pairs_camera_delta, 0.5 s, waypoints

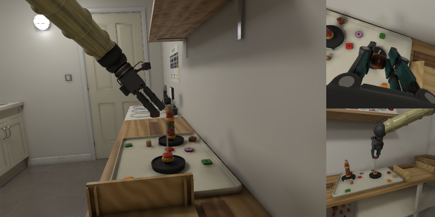R -25 -5 713, 65 73 20, 11 17 -98, 33. Camera 343, -5 -98 -17

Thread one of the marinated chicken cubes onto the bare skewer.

position x=+36 y=+3 z=+5 grip=-2
